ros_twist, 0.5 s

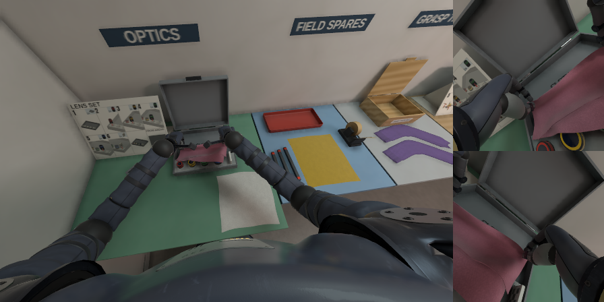R 588 -66 880, 17 2 -99, 98 8 17, 0, tips 15 42 125, 16 55 126, 6 45 63, -10 43 56, -22 41 51. L 589 140 879, 17 -2 -99, -98 10 -17, 0, tips 16 -38 123, 16 -54 125, 7 -45 63, -10 -43 56, -22 -42 51. Base. Head -9 57. Camera 120 -11 1508, 54 -9 -84, -16 -99 0

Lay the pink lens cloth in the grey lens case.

right_twist: {linear: {x: 0.081, y: -0.001, z: -0.061}, angular: {x: 0.00, y: 0.00, z: 0.00}}
right_gripper: {position: 0.000}
right_thumb: {thumb_x: 0.000, thumb_y: 0.000, thumb_z: 0.000}
right_index: {index_x: 0.000, index_y: 0.000, index_z: 0.000}
right_middle: {middle_x: 0.000, middle_y: 0.000, middle_z: 0.000}
right_ring: {ring_x: 0.000, ring_y: 0.000, ring_z: 0.000}
right_little: {little_x: 0.000, little_y: 0.000, little_z: 0.000}
left_twist: {linear: {x: 0.081, y: -0.001, z: -0.062}, angular: {x: 0.00, y: 0.00, z: 0.00}}
left_gripper: {position: 0.000}
left_thumb: {thumb_x: 0.000, thumb_y: 0.000, thumb_z: 0.000}
left_index: {index_x: 0.000, index_y: 0.000, index_z: 0.000}
left_middle: {middle_x: 0.000, middle_y: 0.000, middle_z: 0.000}
left_ring: {ring_x: 0.000, ring_y: 0.000, ring_z: 0.000}
left_little: {little_x: 0.000, little_y: 0.000, little_z: 0.000}
cmd_vel: {linear: {x: 0.000, y: 0.000}, angular: {z: 0.000}}
head: {pan: 0.00, tilt: 0.00}
